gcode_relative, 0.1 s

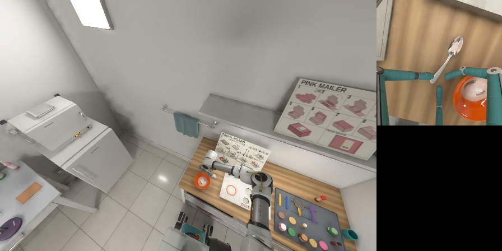R 550 34 -1, 0 0 -100, -95 30 1, 28, tips 0 -20 168, 17 10 168, -18 10 167. Base. Camera 56 24 1163, 62 25 -75, 36 -93 0

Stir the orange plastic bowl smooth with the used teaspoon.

G91 G1 X0.3 Y-1.1 Z-2.5 A-0.2 B-0.1 C-0.2 S28.1
